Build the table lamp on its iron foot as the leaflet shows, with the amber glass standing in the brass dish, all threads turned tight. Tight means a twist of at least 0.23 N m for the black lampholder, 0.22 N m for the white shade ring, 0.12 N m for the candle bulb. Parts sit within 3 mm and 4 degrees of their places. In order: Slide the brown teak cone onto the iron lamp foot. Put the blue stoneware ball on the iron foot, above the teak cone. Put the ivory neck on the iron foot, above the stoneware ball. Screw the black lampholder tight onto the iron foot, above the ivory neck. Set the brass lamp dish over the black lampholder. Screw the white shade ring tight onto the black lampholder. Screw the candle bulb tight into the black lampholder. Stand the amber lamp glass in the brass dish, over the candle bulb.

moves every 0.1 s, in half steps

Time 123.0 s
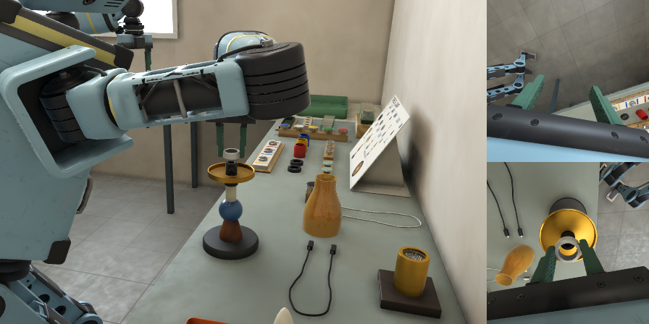C519 R498577470500600500400500510039e513522394 L410548609500600500577500564074e337517596

R500512500
R500512502
R500510502
R500510500
R500512500
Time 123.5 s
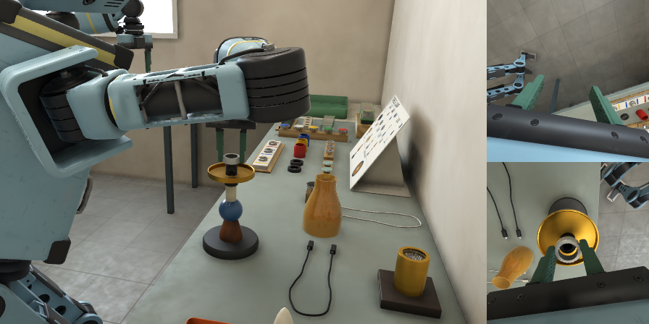C519 R498580470500600500400500510039e514524394 L410548609500600500577500564074e337517596

R500512500
R500512500
R500516502
R500512502
R500510502
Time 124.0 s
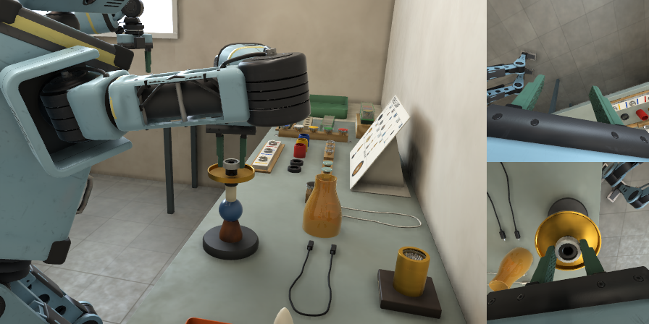C519 R498583470500600500400500510039e514525394 L410548609500600500577500564074e337517596

R500512502
R500512502
R500510502
R500506502
hold
hold
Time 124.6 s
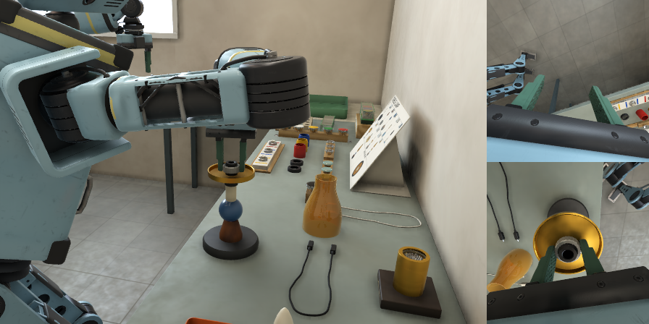C519 R498586470500600500400500510039e514526395 L410548609500600500577500564074e337517596

R500502502500548502500e500496500
R500502502500596502500
R500502502502618500500e498492500
R500502502502618500500
R500502502502618500500
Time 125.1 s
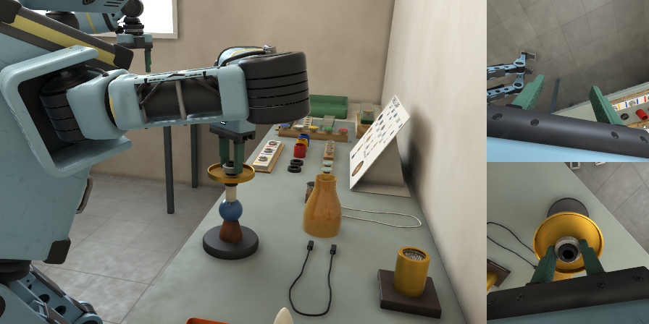C519 R498586470500600500444500583039e514525395 L410548609500600500577500564074e337517596

R500502502502618500500e500492500
R500502502502618500500
R500502502502618500500
R500502502502618500500e498496500
R500502502502618500500
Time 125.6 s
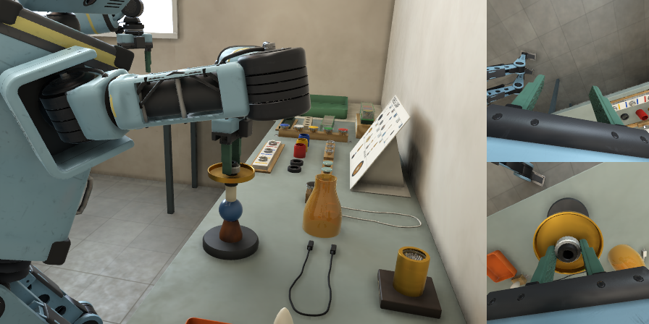C519 R498586470500600499548500588039e514523395 L410548609500600500577500564074e337517596

R500502502502618500500e500490500
R500502502502618500500
R500502502502618500500
R500502502500616498500e502498500
R500502502500618498500e500494502
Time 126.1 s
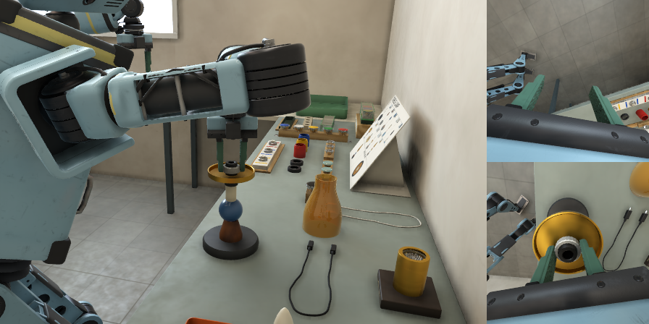C519 R498586470500600499600500500039e514522395 L410548609500600500577500564074e337517596

R500502502500618498500
R500502502500618498500e500492500
R500502502500618498500
R500502502500618500500e498490502 Le500500500
R500502502500618500500
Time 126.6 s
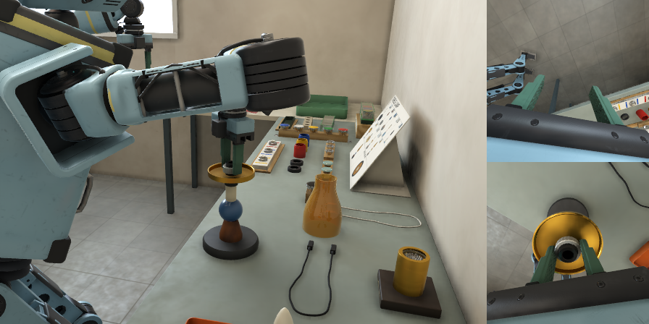C519 R498586470500600500546500411039e513520395 L410549609500600500577500564074e337517596

R500502502500618500500
R500502502500618500500e498490502
R500502502500616500500
R500502502500616500500
R500502502500618500500e497490504
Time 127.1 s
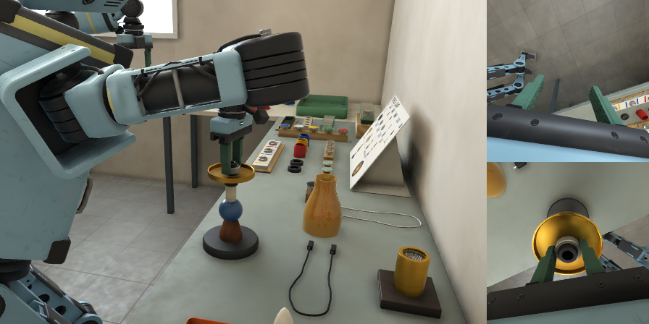C519 R498586470500600500443500418039e513519395 L410548609500600500577500564074e337517596

R500502502500610500500
R500502502500568500500
R500502502500526500500
hold
hold
R500500500500500500500
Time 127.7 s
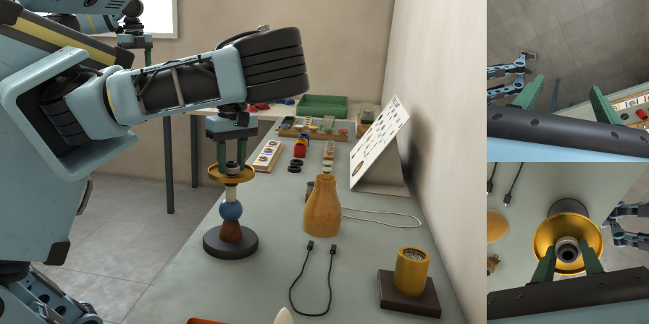C519 R498586470500600501414500449039e512517395 L410548609500600500577500564074e337518596

hold
hold
hold
R500500502500498500510
R500502502500488500509
R500502500498448500500
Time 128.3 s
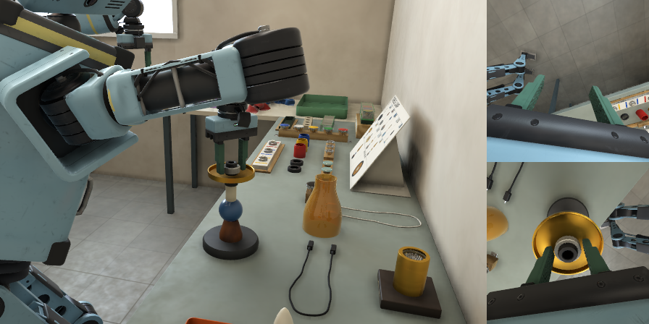C519 R498586470500600501416500446048e513518395 L410548609500600500577500564074e337518596

R500500498498404500500
R500500500500384500500e502508502
R500500500500380500500
R500500500500380500500e500502500
R500502500500380502500
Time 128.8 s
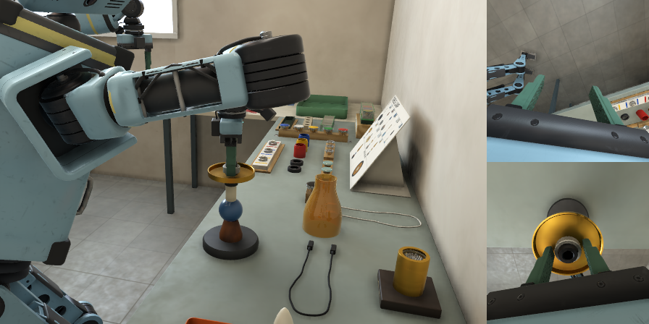C519 R498586470500600500511500401048e513519395 L410549609500600500577500564074e337518596

R500500500500380500500
R500500500500380500500e502508502
R500500500500380500500
R500500500500380500500e500502500
R500500500500380500500
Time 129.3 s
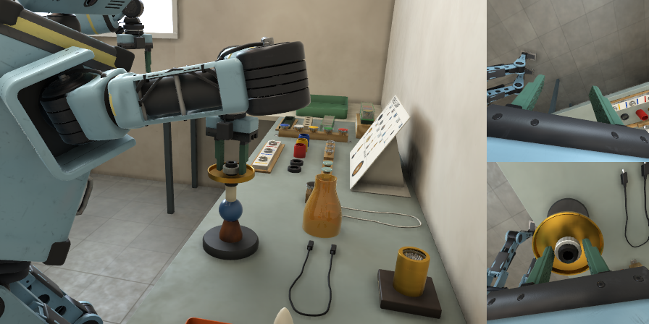C519 R498586470500600500594500466048e513522395 L410548609500600500577500564074e337518596

R500500500500380500500
R500500500500380500500e500504500
R502500500500380500500
R500500500500380500500
R500500500500380500500e502506500
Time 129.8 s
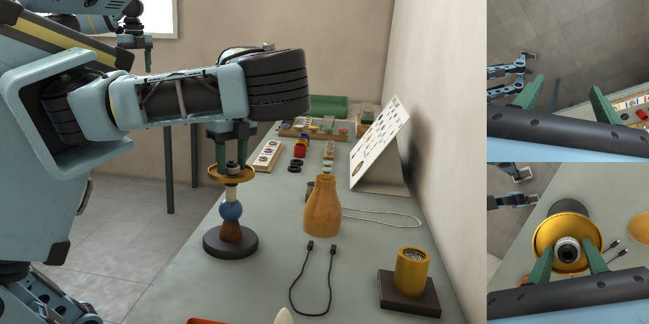C519 R498586470500600500571500570048e514524395 L410548609500600500577500564074e337518596

R500500500500380498500
R500500500500380498500e500500498
R500502500500380500500
R500500500500378500500
R500500500500380500500e501504496
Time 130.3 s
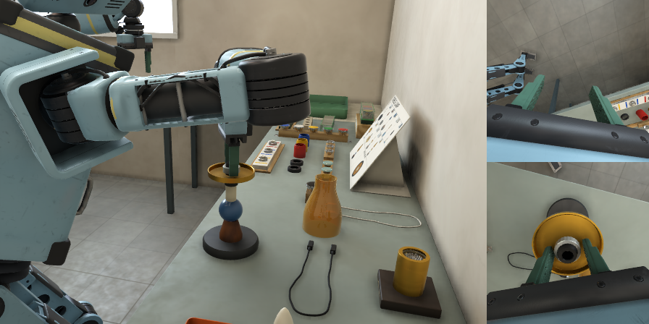C519 R498586470500600500468500595048e514525395 L410548609500600500577500564074e337518596

R500500500500380500500
R500500500500380500500
R500502500500380500500e502508502
R500500500500380500500
R500498500500386500500e500502500
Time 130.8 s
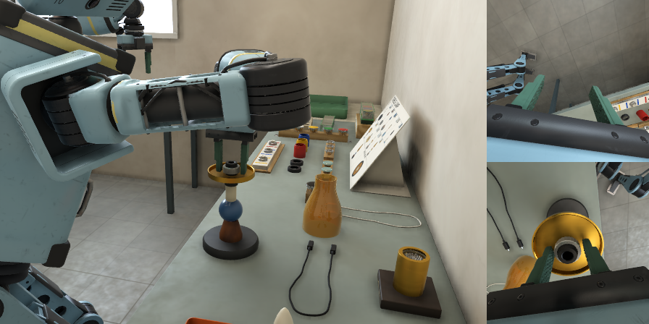C519 R498586470500600500401500514048e514527395 L410549609500600500577500564074e338519596

R500496500500428500500
R500502500500474500500
R500504500
hold
R500498500500502500460
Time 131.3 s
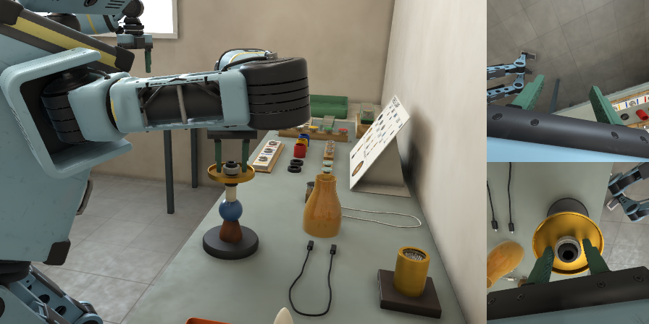C519 R498586470500600500400500493048e514527395 L410548609500600500577500564074e337518596

R500500500500502500460
R500500500500512500460
R500500500500552500490
R500500500500596500490e500496500
R500500500500618500490
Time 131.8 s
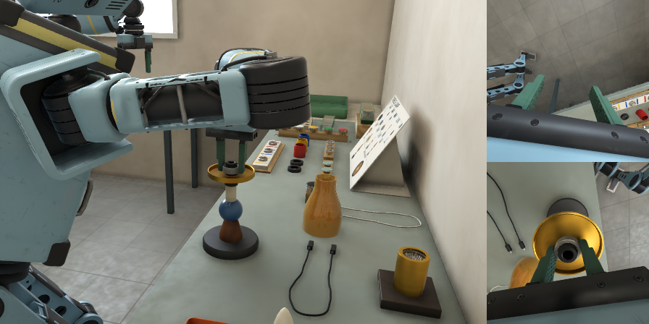C519 R498586470500600500408500540038e514526395 L410549609500600500577500564074e338518596

R500500500500620500500e498490500
R500500500500620500500
R500500500500620500500
R500500500500622500500e500498502
R500500500500622500500
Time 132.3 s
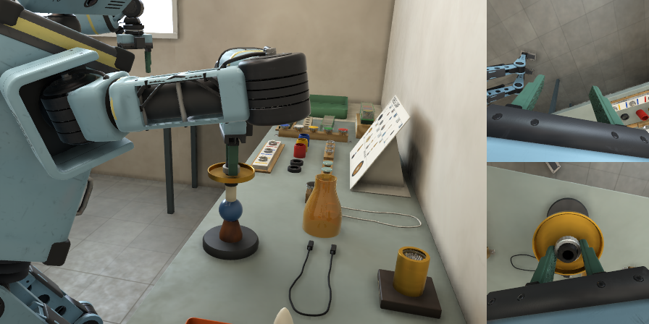C519 R498586470500600500496500600038e514525394 L410548609500600500577500564074e337518596

R500500502500620500500e500490502
R500500502500620500500
R500500502500622500500
R500500502500620500500e502494502
R500500502500622500500
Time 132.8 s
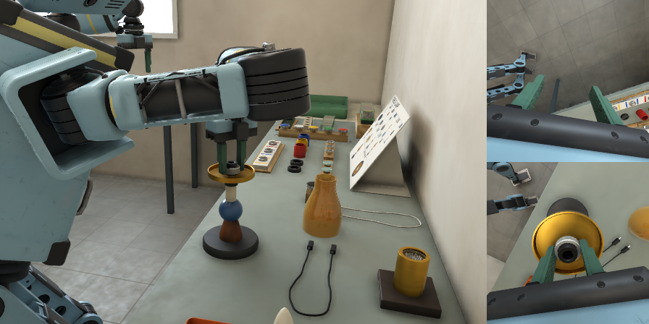C519 R498586469500600500588500548038e514524395 L410548609500600500577500564074e337518596

R500500502500620500500e500492502
R500500502500622500500
R500500502500620500500e498490502 Le500500500
R500500502500622500500
R500500502500620500500e500494502
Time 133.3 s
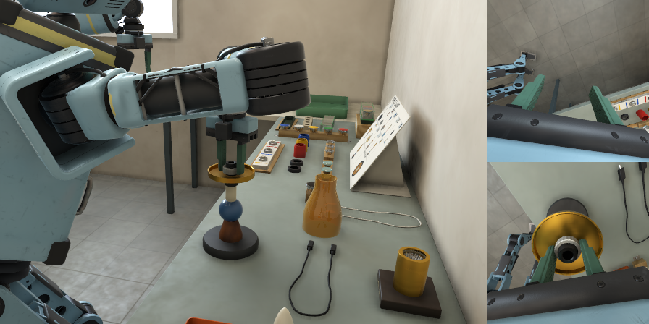C519 R498586470500600499581499442038e514522395 L410548609500600500577500564074e337517596

R502500502502620500500
R502500502502620500500e496488499
R502500502500620500500
R502500502500620500500
R502500500502620500500e496490497
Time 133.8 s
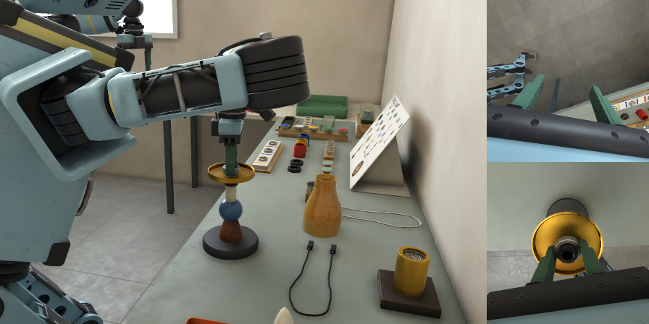C519 R498586470500600500484499401038e513520395 L410548609500600500577500564074e337518596

R502500500500620500500
R502500500500622500500
R502500500500614500500
R500500500500572500500
hold
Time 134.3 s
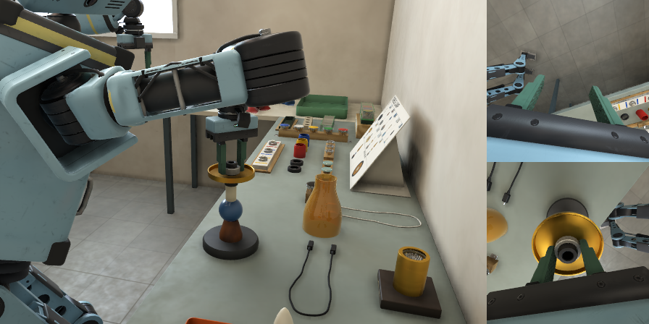C519 R498587470500600500414500449038e513519395 L410548609500600500577500564074e337518596

R500500500500504500500
hold
hold
R500500500500498500510
R500500500500490500509
R500500500500450498500e500498500
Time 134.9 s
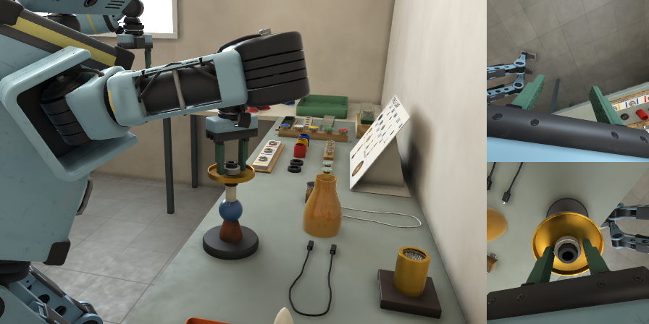C519 R498586470499600500415499447047e513519395 L410548609500600500577500564074e337518596

R500500500500406498500
R500500500500382500500e501502496
R500502500500380502500
R500498500500380500500
R500498500500378500500e501502496
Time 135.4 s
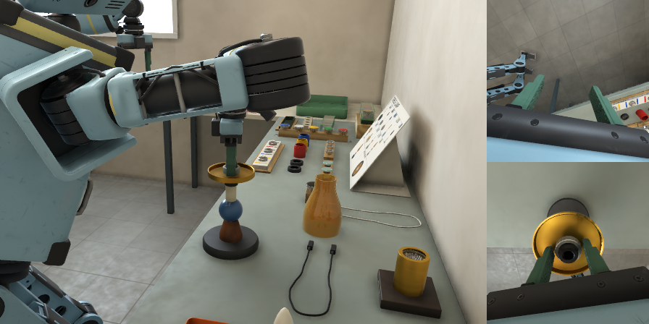C519 R498586470500600500510500401047e513520395 L410548609500600500577500564074e337518596

R500502500500380500500
R500500500500380500500
R500500500500380500500e502508500
R500500500500380500500
R500500500500378500500e500502500
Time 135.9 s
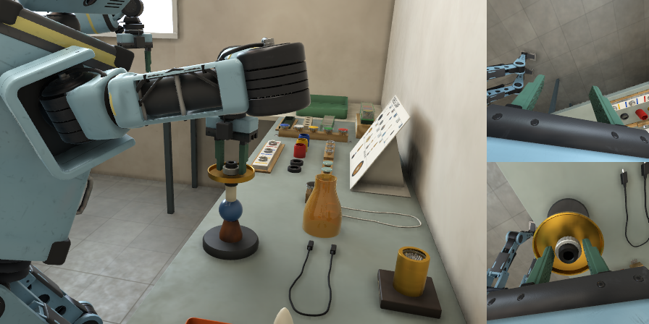C519 R498586470500600500594500466047e514522395 L410548609500600500577500564074e337517596

R500502500500380500500
R500500500500380500500
R500498500500380500500e502506500
R502500500500378500500
R502500500500380500500e502500500
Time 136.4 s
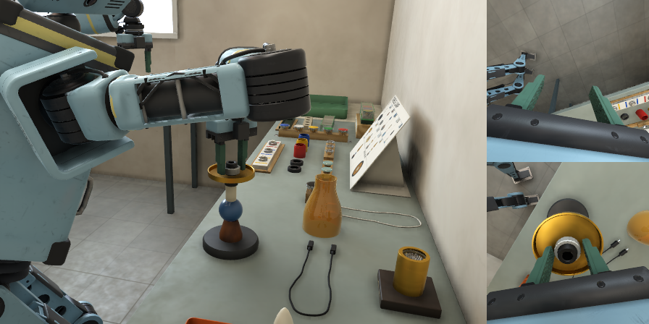C519 R498586470500600500572500570047e514524395 L410548609500600500577500564074e337517596

R500502500500378500500
R500500500500380498500
R500500498500378500500e500502498
R500500500500380500500
R500500502500380500500
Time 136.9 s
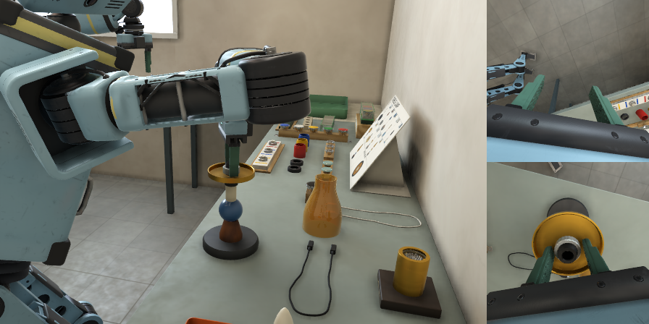C519 R498587470500600500469500595047e514525395 L410548609500600500577500564074e337518596

R500500500500380500500e501504496
R500500500500382500500
R500500500500384500500
R500502500500386500500e501504496
R500500500500390500500
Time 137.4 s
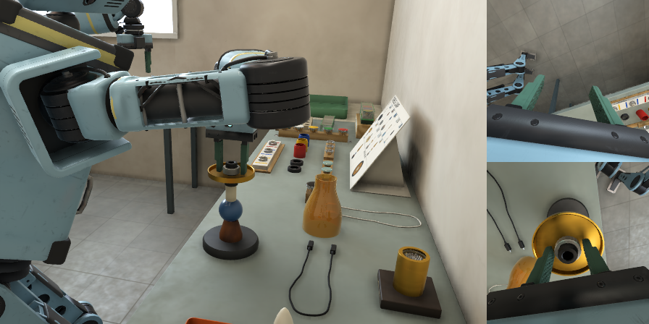C519 R498587470500600500404500528047e514526395 L410548609500600500577500564074e337517596

R500498500500422500500
R500500500500468500500
hold
R500500500500500500500
hold
R500500500500500500460
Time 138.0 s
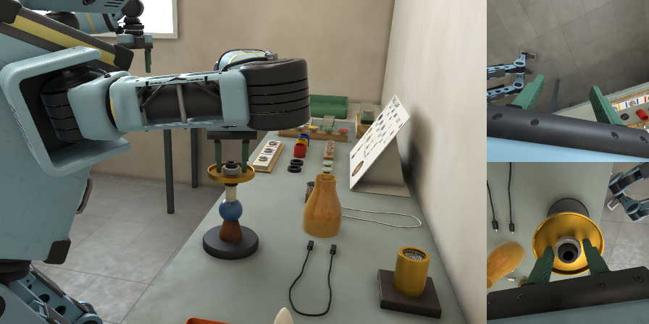C519 R498586470500600500400500493046e514527395 L410548609500600500577500564074e337517596

R500500500500502500460
R500500500500506500460
R500500500500544500500
R500500500500590500500e500494500
R500500500500614500500
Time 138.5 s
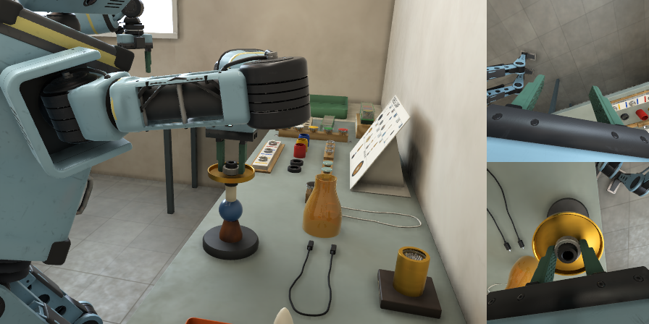C519 R498587470500600500407500537038e514526395 L410549609500600500577500564074e337517596

R500500500500618500500e500496500
R500500500500620500500
R500500500500620500500e498490498
R500500500500620500500
R500500500500620500500
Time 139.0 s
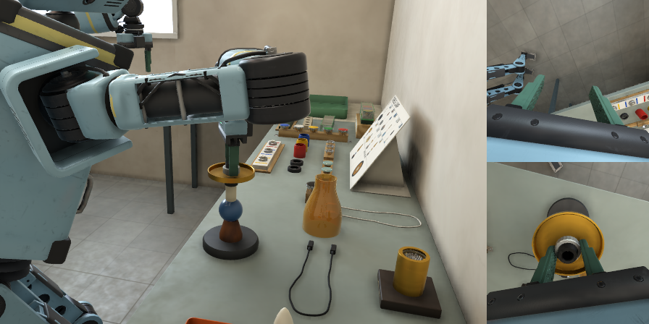C519 R498587470500600500491500600038e514525395 L410548609500600500577500564074e337517596

R500500502500620500500e500494500
R500500502500622500500
R500500502500622500500
R500500502500620500500e500492498
R500500502500620500500
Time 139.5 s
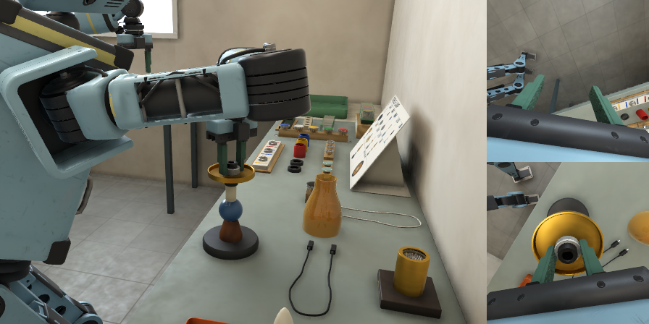C519 R498587469500600500586500552038e514524395 L410549609500600500577500564074e337517596

R500500502500622500500
R500500502500620500500e500492500
R500500502500620500500
R500500502500620500500e498490502 Le500500500
R500500502500620500500
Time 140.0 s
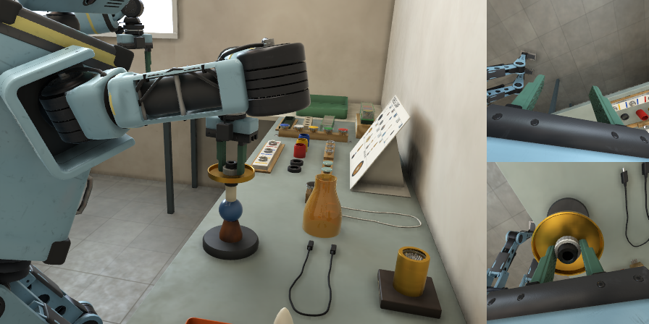C519 R498587470500600500584500446038e514522395 L410548609500600500577500564074e337517596

R502500502500620500500
R502500502500618500500e498490500
R502500502500620500500
R502500502500622500500
R502500500500620500500e497490504
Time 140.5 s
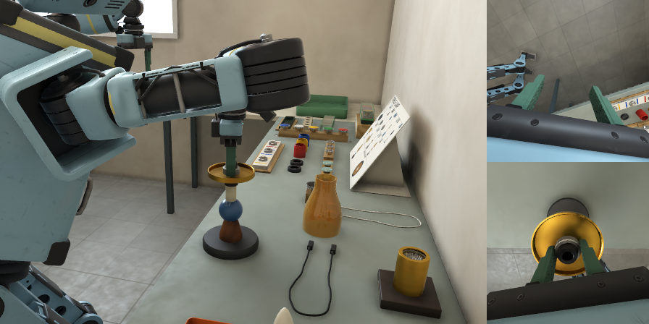C519 R498587470500600500489500401038e513521395 L410548609500600500577500564074e337518596

R502500500500620500500
R502500500500620500500
R502500500500616500500e498490502
R502500500500580500500
R500500500500532500500
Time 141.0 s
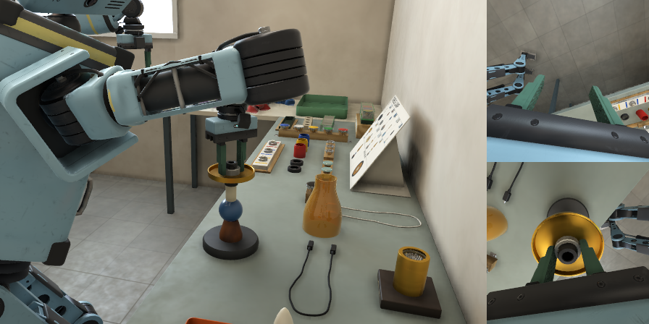C519 R498587470500600500415500448038e513518395 L410548609500600500577500564074e337518596

hold
hold
R500500500500500500510
R500500500500490500509
R500500500500448500500
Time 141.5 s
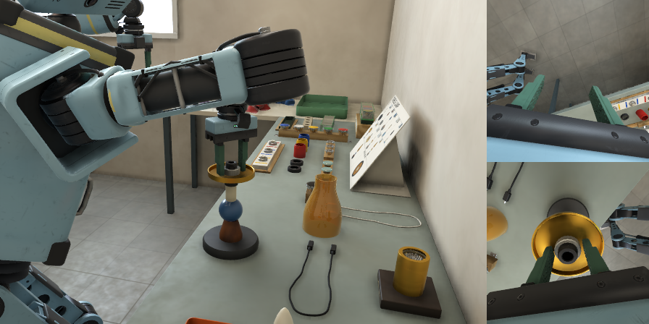C519 R498587470500600500418500442047e513518395 L410548609500600500577500564074e337518596

R500500500500406500500
R500500500500384500500e502508502
R500500500500380500500
R500500500500378500500e500504500
R500502498498380500500
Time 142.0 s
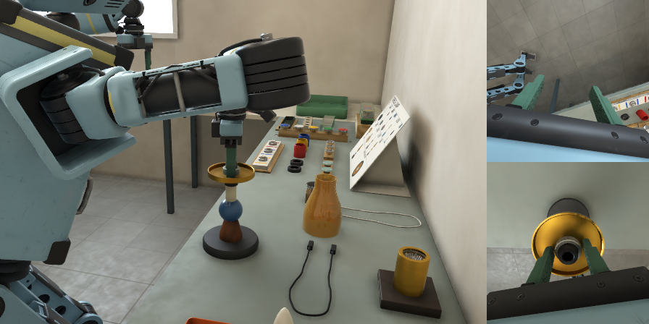C519 R498587470500600500512500401047e513520395 L410549609500600500577500564074e337517596

R500498500498380500500e502504500
R500498500500380500500
R500502500500378500500e500502498
R500502500500378500500
R500498502500380500500
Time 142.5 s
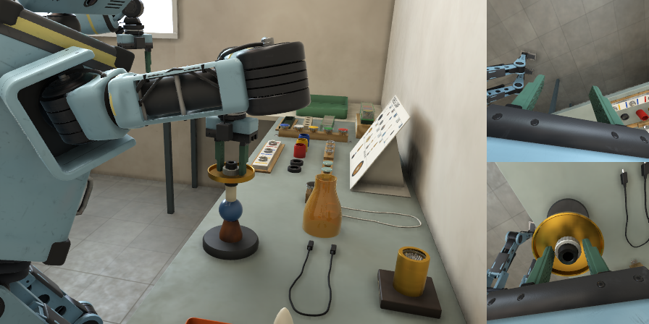C519 R498587470500600500594500467047e514522395 L410548609500600500577500564074e337518596

R500500500500378500500e500504500
R502500500500380500500
R500500500500382500500
R500500500500380500500
R500500500500378500500e502500500
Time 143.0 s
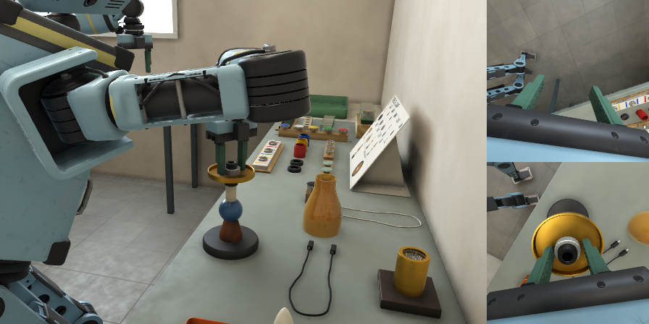C519 R498587470500600500572500570047e514524395 L410548609500600500577500564074e337517596

R500500500500378498500
R500500500500380498500
R500500500500378500500e502504500
R500500500500380500500
R500500500500380500500
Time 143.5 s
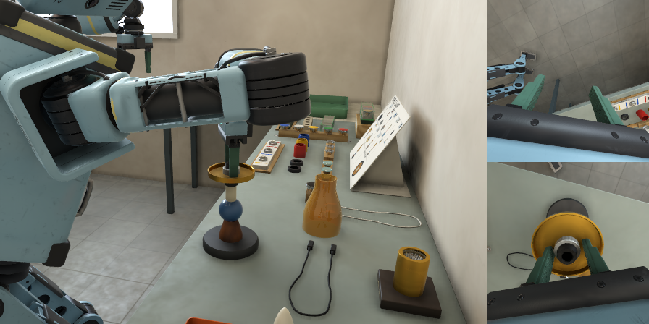C519 R498587470500600500469500595047e514525395 L410548609500600500577500564074e338518596

R500500500500380500500e500502498
R500500500500378500500
R500500500500380500500
R500502500500380500500e502510500
R502500500500390500500
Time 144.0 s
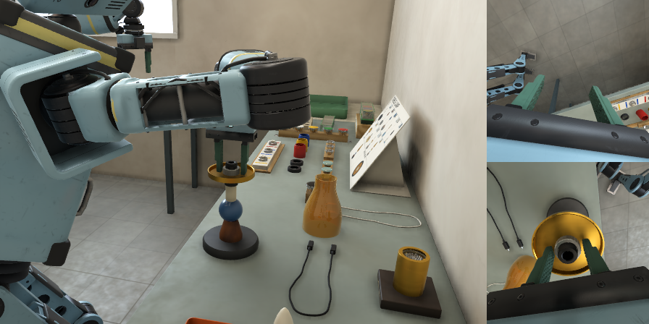C519 R498587470500600500401500514047e514527395 L410549609500600500577500564074e337518596

R500500500500428500500
hold
R500500500500496500500
hold
R500500500500500500460
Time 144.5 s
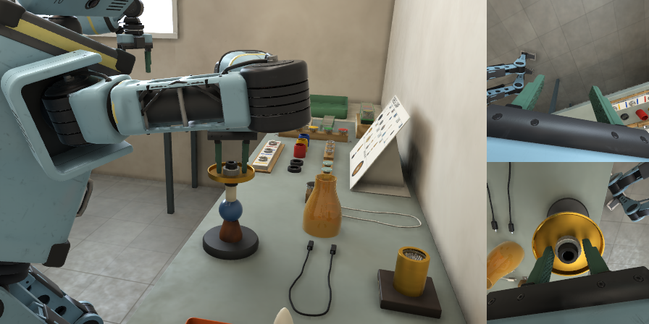C519 R498587470500600500400500493046e515528395 L410548609500600500577500564074e338518596

R500500500500502500460
R500500500500512500460e498490498
R500500500500552500500
R500500500500596500500
R500500500500616500500e500498498
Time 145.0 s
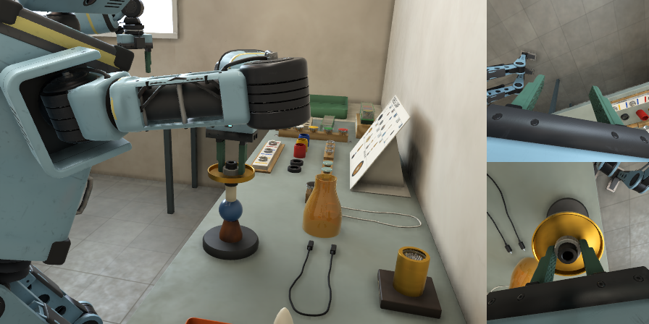C519 R498587470500600500409500540039e514527395 L410549609500600500577500564074e337517596

R500500500500618500500
R500500500500620500500e498490498
R500500500500620500500
R500500500500620500500
R498500500500620500500e500496500
